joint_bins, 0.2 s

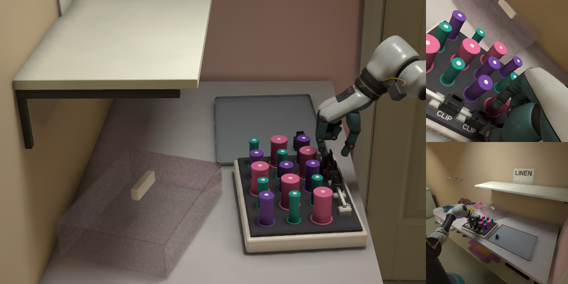R joints -15 24 115 0 -66 38, 372 -371 115, 3 -1 -100, 91 -42 3, 14, tips 15 26 124, 15 67 126, 6 43 74, -10 40 66, -22 39 59. Torso joints 435. Base. Camera 1147 669 826, -38 -79 -47, -90 44 -3

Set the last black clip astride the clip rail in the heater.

129 127 128 128 127 127 36 128 128 128 128 128 128 128 128 128 128 128 128 128 128 128 128 141 142 117
